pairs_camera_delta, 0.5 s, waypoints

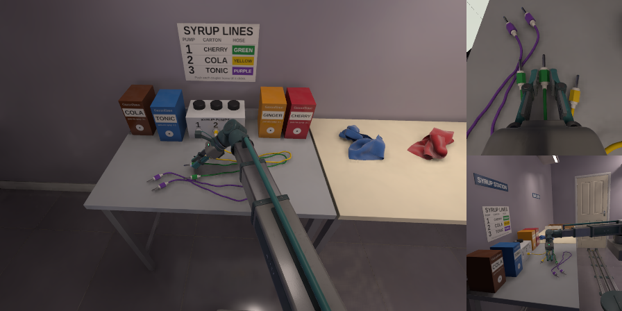R -159 31 916, -73 55 40, -13 -69 71, 19. Base. Head 2 44. Camera 1523, 0 -72 -70

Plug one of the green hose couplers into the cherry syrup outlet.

position x=+103 y=-60 z=-41 rotation rx=-1.1 ry=+15.3 rz=+16.2 grip=-19 | base forward=+0 left=+0 turn_left=+0.0 | head pan=+0.1 tilt=+0.0
